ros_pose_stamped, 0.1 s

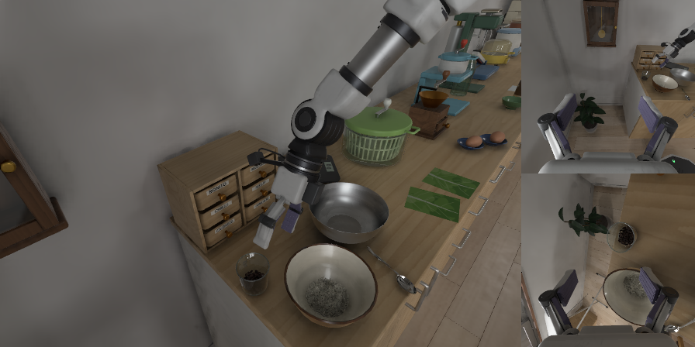R 678 -262 155, 35 34 -87, -43 -77 -47, 96. L 597 340 333, 66 -71 -24, -73 -68 0, 96. Camera 665 86 535, 7 -82 -56, -100 -5 -6
right_pose: {position: {x: 0.6777, y: -0.2620, z: 0.1547}, orientation: {x: -0.932, y: 0.262, z: -0.127, w: 0.218}}
right_gripper: {position: 0.0960}
left_pose: {position: {x: 0.5968, y: 0.3405, z: 0.3332}, orientation: {x: 0.722, y: -0.313, z: 0.566, w: 0.244}}
left_gripper: {position: 0.0960}

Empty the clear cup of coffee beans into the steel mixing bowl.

right_pose: {position: {x: 0.6878, y: -0.2628, z: 0.1401}, orientation: {x: -0.952, y: 0.206, z: -0.157, w: 0.165}}
left_pose: {position: {x: 0.5967, y: 0.3403, z: 0.3333}, orientation: {x: 0.722, y: -0.314, z: 0.567, w: 0.244}}
